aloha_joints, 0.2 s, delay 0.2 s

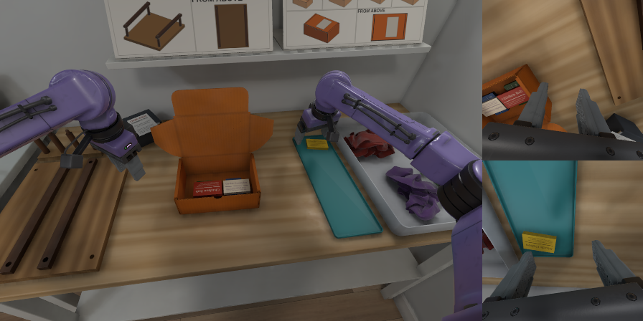R joints 89 44 96 72 -75 -97 49, 672 -305 924, 31 -6 -95, -14 98 -11, 83. L joints 108 49 84 99 -44 -113 51, 526 208 991, 9 0 -100, 59 81 5, 43. Torso joints 678. Base. Head -7 46. Camera 130 -10 1396, 69 -8 -72, -12 -99 0
[1.888, 0.855, 1.469, 1.730, -0.762, -1.973, 0.886, 0.45, 1.557, 0.764, 1.675, 1.262, -1.301, -1.689, 0.854, 0.88, 0.678, 0.000, 0.000, 0.000, -0.122, 0.798]

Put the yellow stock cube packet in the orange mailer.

[1.873, 0.856, 1.484, 1.730, -0.765, -1.982, 0.891, 0.45, 1.539, 0.660, 1.683, 0.981, -1.426, -1.586, 0.987, 0.88, 0.679, 0.000, 0.000, 0.000, -0.124, 0.798]
